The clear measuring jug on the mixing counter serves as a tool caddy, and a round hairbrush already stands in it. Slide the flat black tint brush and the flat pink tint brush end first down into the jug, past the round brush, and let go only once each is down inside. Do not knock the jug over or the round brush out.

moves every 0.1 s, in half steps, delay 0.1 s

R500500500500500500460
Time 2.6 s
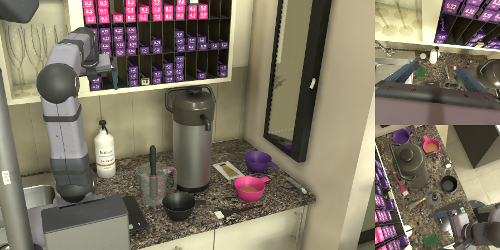C524 R417612574492577563596489525128e427567453

R502502500500498498460
R506504500498496496460
R522514500492486484468
R542528501487470468500
R560540499483456454500
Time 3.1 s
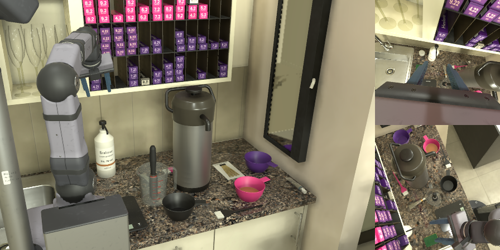C524 R420614574494580559592482534063e426567455

R570546497479446448500
R576550495477440448500
R578550493477438450500
R578552491479436450500
R576552489479434452500
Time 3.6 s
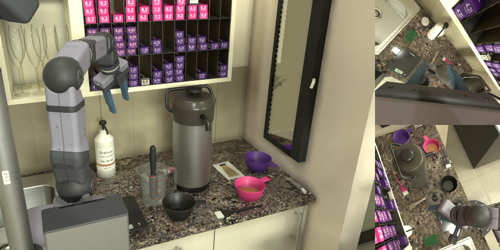C524 R439627573507590543547459579063e426566465

R574552487477432456500
R574552485477432458500
R576552485477430460500
R574552483477430462500
R574554483475430462500
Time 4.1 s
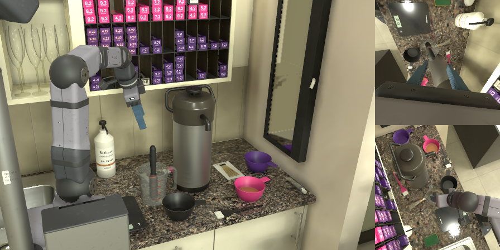C524 R460642569519593532474473593063e427567472

R572554483475430464500
R572554483475428466500
R574554481475428468500
R572556479473428468500
R572556479473426468500
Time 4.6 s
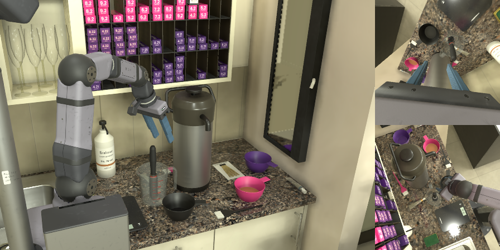C524 R480657564528592527418509556063e431567478

R570556481473426470500
R570558479470428471500
R570558481468428471500
R570558481468426471500
R568558483468426473500
